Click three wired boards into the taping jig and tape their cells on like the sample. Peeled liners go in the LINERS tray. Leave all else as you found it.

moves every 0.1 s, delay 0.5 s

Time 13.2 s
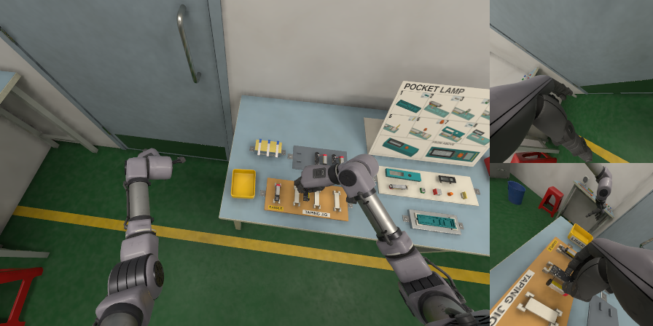C565 R550693311500600500401500512013t515532624i522560625m505560625r488543556l472540551e599645235 L405706339480598497561510422096t515512623i526395624m505394625r484394622l460398603e437638242

R491503501
R494501501
hold
hold
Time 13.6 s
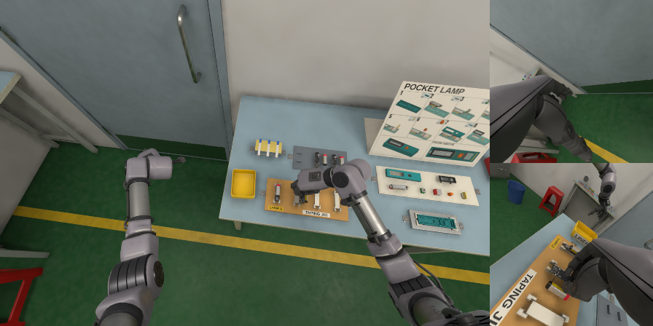C565 R548699311500600500401500512013t515532624i522560625m505560625r488543556l472540551e594648234 L405706339480598497561510422096t515512623i526395624m505394625r484394622l460398603e437638241

hold
hold
hold
hold
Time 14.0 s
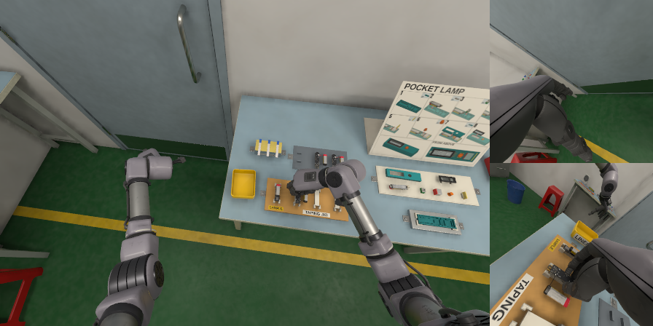C565 R545700312500600500401500512013t515532624i522560625m505560625r488543556l472540551e589650234 L405706339480598497561510422096t515512623i526395624m505394625r484394622l460398603e437638241

hold
R499502500
R498504501
R498504501500501500500
R499503500
R501503499
R501503500t501508498i500495499m500496498
Rt501503499i500499499m500499499
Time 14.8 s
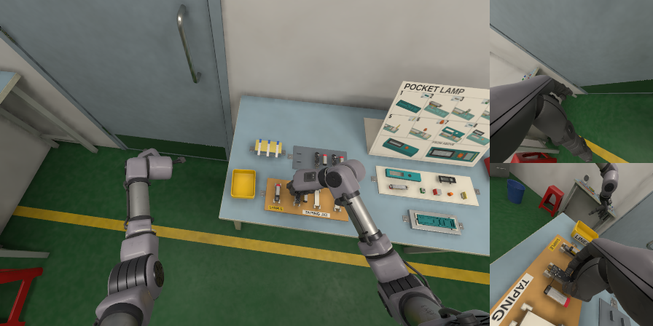C565 R545701312500600500401500512013t515532624i522560625m505560625r488543556l472540551e588650234 L405706339480598497561510422096t515512623i526395624m505394625r484394622l460398603e437638241

R500501500t500499500i500501500m500501500
hold
Rt500499500i500501500m500501500
Ri500501500m500501500
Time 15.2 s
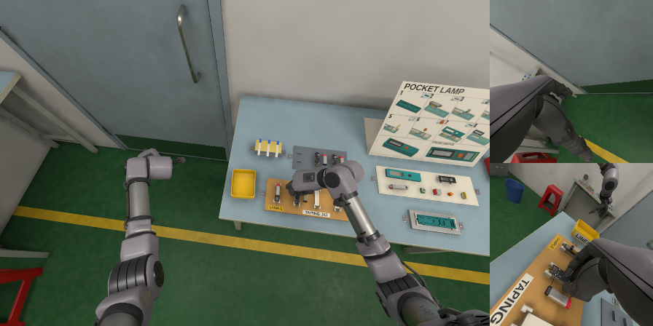C565 R544702312500600500401500513013t515532624i522560625m505560625r488543556l472540551e587651234 L405706339480598497561510422096t515512623i526395624m505394625r484394622l460398603e437638241

Rt500497500i500503500m500504500
Rt500496500i500504500m500504500
Rt500497500i500504500m500504500r500499502l500499501
Rt500499500r500499505l500499504
